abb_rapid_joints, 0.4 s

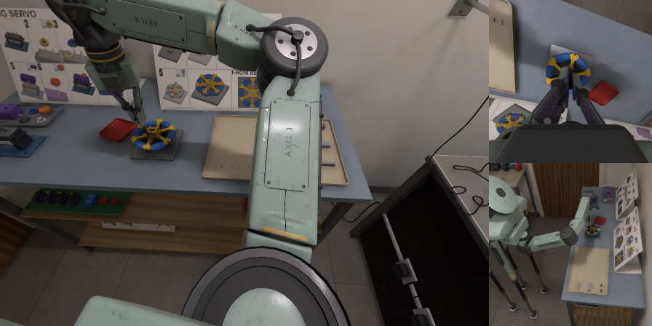R joints 3 113 -82 90 -67 97 65, 586 374 141, 0 0 -100, -43 90 0, 4. Torso joints 606. Base. Camera 230 16 489, 60 13 -79, 21 -98 0
MoveAbsJ [2.9,112.9,-82.1,90.4,-66.8,97.2,65.3], vmax, fine, tool0;
g_MoveTo 3.7;
Set_torso [605.9];
Set_base [0.0,0.0,0.0];

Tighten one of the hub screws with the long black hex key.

MoveAbsJ [2.8,113.1,-82.4,90.5,-67.0,96.7,84.4], vmax, fine, tool0;
g_MoveTo 0.0;
Set_base [0.0,0.1,0.0];
